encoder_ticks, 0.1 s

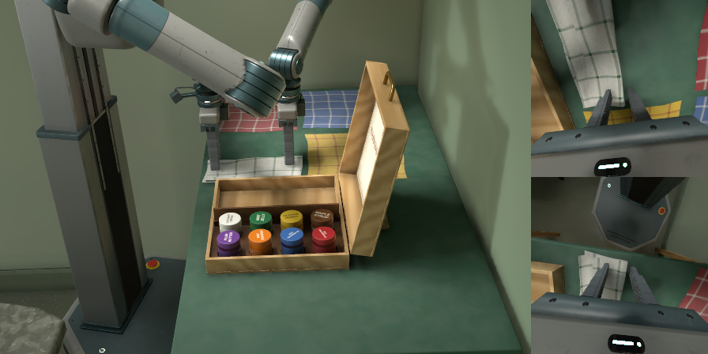R joints 64 6 -123 125 -132 80 -63, 255 6 818, 0 0 -100, -23 97 0, 49. L joints 77 18 -122 110 63 -62 115, 443 55 818, 0 0 -100, -22 97 0, 37. Torso joints 848. Base. Camera 811 -1515 1751, -23 82 -52, 97 24 -5
2774,2118,653,3473,545,2959,1337,49,2919,2254,660,3294,2761,1344,3357,37,848,0,0,2048

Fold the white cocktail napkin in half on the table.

2771,2119,651,3467,542,2954,1333,49,2915,2253,659,3290,2757,1346,3357,37,848,0,0,2048
